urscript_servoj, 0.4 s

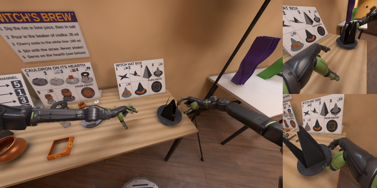R joints 53 65 -69 73 145 -45 -30, 526 -312 66, -10 72 -69, 97 22 9, 64, tips 15 7 125, 24 86 125, 7 86 125, -10 41 66, -21 39 59. L joints 90 47 -122 109 40 -1 83, 446 43 74, -17 -60 -78, -86 48 -18, 96, tips 15 12 123, 24 -104 125, 6 -106 125, -10 -40 67, -21 -39 60. Torso joints 450. Base. Head -3 41. Camera 107 -5 577, 75 -4 -66, -5 -100 0
servoj([0.9184, 1.1276, -1.2074, 1.2657, 2.5247, -0.7894, -0.5209]) # right
rq_move(86) # right
set_thumb([0.015, 0.007, 0.125]) # right
set_index([0.024, 0.086, 0.125]) # right
set_middle([0.007, 0.086, 0.125]) # right
set_ring([-0.010, 0.041, 0.066]) # right
set_little([-0.021, 0.039, 0.059]) # right
servoj([1.5695, 0.8228, -2.1210, 1.8977, 0.7019, -0.0222, 1.4477]) # left
rq_move(0) # left
set_thumb([0.015, 0.012, 0.123]) # left
set_index([0.024, -0.104, 0.125]) # left
set_middle([0.006, -0.106, 0.125]) # left
set_ring([-0.010, -0.040, 0.067]) # left
set_little([-0.021, -0.039, 0.060]) # left
set_torso([0.450])
set_base([0.000, 0.000, 0.0000])
set_head([-0.0490, 0.7214])

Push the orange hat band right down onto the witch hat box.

servoj([0.9189, 1.1283, -1.2080, 1.2678, 2.5235, -0.7880, -0.5198]) # right
rq_move(87) # right
set_thumb([0.015, 0.008, 0.124]) # right
servoj([1.9181, 0.8764, -2.5712, 1.8493, 0.3186, 0.3801, 1.7409]) # left
set_index([0.024, -0.106, 0.124]) # left
set_little([-0.021, -0.039, 0.059]) # left
set_base([0.000, 0.000, 0.0001])
